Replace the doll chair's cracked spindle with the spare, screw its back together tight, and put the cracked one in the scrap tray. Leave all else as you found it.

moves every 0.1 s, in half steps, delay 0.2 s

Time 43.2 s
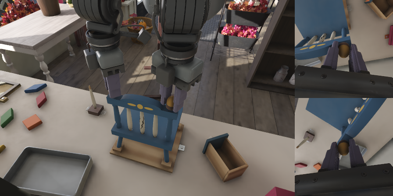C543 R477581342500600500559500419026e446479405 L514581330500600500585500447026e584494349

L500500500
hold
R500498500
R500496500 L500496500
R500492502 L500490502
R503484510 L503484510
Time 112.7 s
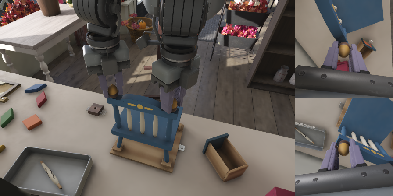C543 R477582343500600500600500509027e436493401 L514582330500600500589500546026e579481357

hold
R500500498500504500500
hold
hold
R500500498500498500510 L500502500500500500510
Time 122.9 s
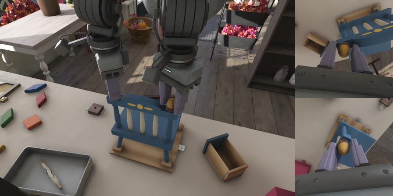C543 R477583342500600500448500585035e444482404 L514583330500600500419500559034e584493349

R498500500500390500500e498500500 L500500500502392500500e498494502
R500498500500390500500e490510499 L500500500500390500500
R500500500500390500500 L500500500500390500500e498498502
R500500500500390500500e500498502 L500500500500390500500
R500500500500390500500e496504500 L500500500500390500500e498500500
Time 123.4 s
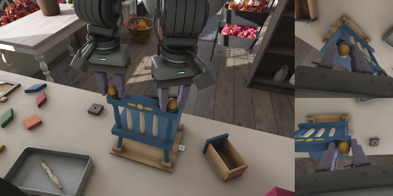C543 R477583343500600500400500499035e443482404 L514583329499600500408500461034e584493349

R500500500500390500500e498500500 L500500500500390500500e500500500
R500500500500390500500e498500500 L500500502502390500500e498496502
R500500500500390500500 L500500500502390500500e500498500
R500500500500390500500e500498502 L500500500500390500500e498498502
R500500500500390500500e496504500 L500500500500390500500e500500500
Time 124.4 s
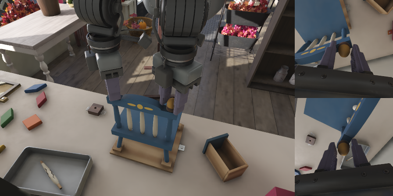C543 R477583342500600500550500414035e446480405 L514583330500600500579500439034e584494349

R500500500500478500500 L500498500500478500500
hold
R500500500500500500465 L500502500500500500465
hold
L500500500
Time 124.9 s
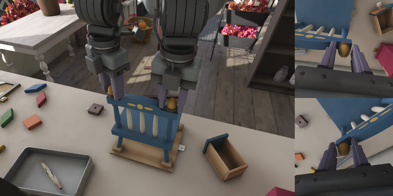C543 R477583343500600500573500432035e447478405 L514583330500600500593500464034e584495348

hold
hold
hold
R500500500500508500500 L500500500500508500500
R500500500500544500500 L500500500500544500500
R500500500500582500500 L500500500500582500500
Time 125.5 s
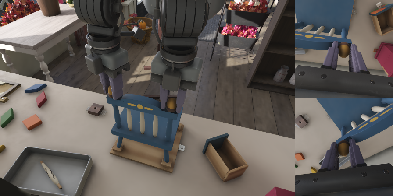C543 R477583343500600500572500431026e447478405 L514583330500600500593500464026e584495348

R500500500500598500500 L500500500500598500500e497478510
R500500500500602500500 L500500500500602500500
R500500500500602498500 L500500500500602500500e495474514
R500500500500602498500 L500500500500602502500
R500500500500602500500 L500500500500602502500
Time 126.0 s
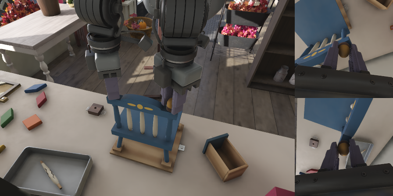C543 R477583342500600500501500400026e442484403 L515583330500600500539500408026e582490351

R500500500500602500500 L500500500500602500500e491476515
R500500502500602500500 L500500500500602500500
R500500502500602500500 L498500500498602500500
R500500502500602500500e488518497 L500500500498602500500e494488508
R500500502500602500500 L500500500500602500500
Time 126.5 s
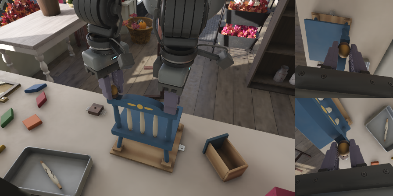C543 R477583342500600500418500442026e437491402 L515583329500600500447500415026e580484355

R500500502500602500500e498504500 L500500502500602500500e500498502
R502500502500602500500 L500500502498604500500e502502498
R502500502500602500500e500500500 L500500502500604500500e504502498
R502500502500604500500e500498500 L500500502500602500500
R502500502500604498500e502496502 L500500502500604500500e500500500
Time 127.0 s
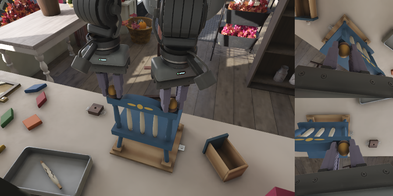C543 R477583342500600500406500534026e436493401 L515583329500600500400500496026e580483355

R502500500500604498500e500498500 L500500502500606500500e504508496
R500500500500606500500e498506498 L498500498500606500500
R500500500500606500500e500502498 L498500498500604500500e498498500
R500500500500606500500e500500500 L498500500500606500500
R498500500500608500500e502498500 L498500500500608500500e502500500
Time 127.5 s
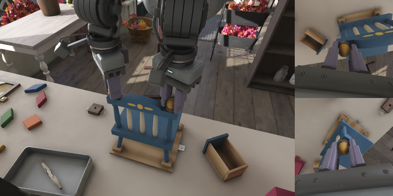C543 R477583343500600500473500596027e436493401 L515583330500600500439500579026e580483355

R498500500500608500500 L500500502500608500500
R498500502500600500500e500498500 L500500502500598500500e504506496
R500500502500562500500 L500500500500562500500
R500500502502526500500 L500500500502526500500
hold
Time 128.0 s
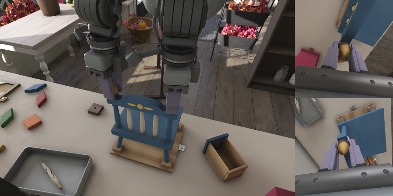C543 R477583342499600499560501580027e436492401 L515583329500600499524501597026e580483355

hold
R500500502500546498500e496504500 L500500502500548500500
R500500502500590498500e500498502 L500500502500590500500e498498504
R500500502500606500500 L500500500500606500500
R502500502500606500500e496508498 L500500500500608500500
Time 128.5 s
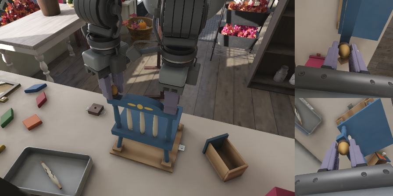C543 R477583342500600500579500562027e436493401 L515583329500600500549500587028e580483356

R500500500500608498500e498500500 L500500500500608500500
R502500502502600498500 L500500500500600500500
R502500500500564500500 L500500500500566500500
R502500500500526500500
hold
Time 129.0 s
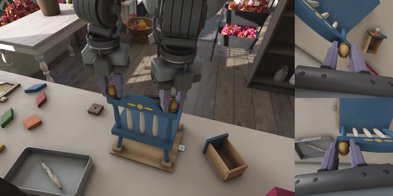C543 R477583343500600500597500475027e435495401 L514583330500600500599500514027e577478359

hold
R502500500500500498512 L500500500498502500511
hold
hold
hold
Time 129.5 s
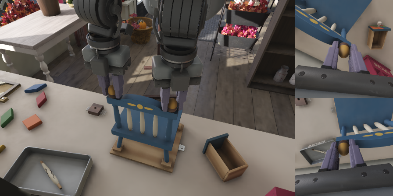C543 R477583343500600500595500470026e435495401 L514583330500600500600500509026e577478359

R498500500500500500500
hold
L500498500
R500492500 L500492500
R500480500e504484506 L500482500
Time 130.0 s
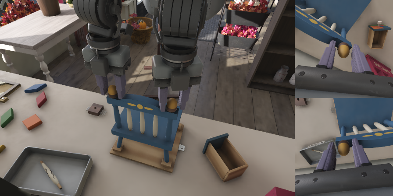C543 R477583342500600500595500470038e435495401 L515583330500600500600500509037e577478360

R500464502e505474512 L502464500
R497450510500500500540e503462520 L508450504502500500540
R489446527500500500540e490460531 L523446515502500500540
R484450543500500500540e480456543 L539450524500500500540
R479458557500500500540e473456554 L552458533500500500540
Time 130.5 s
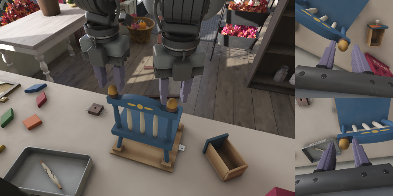C543 R477574344500600499595500470038e434487405 L516574330500600500600500509037e581472363

R477466561502500500540e467466554 L558466535500500500540
R481478549502500500527 L546478528
R488488531 L529488516
R495494514 L512494507
hold
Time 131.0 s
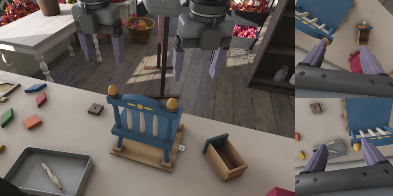C543 R471565358500600500595500470078e427480417 L529565338499600500600501509079e595466369

hold
hold
R500500500
hold
hold
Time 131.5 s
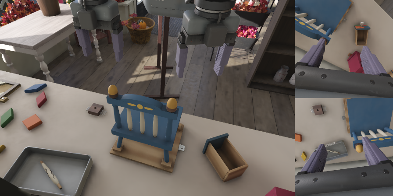C543 R471564359500600500595500470080e427480417 L529564339500600500600500509079e596466369

hold
hold
hold
hold
hold
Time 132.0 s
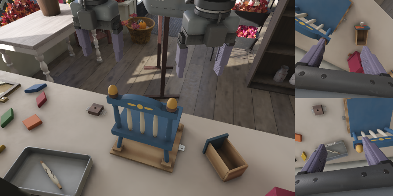C543 R471564359500600500595500470080e427480417 L529564339500600500600500509079e596466369

done
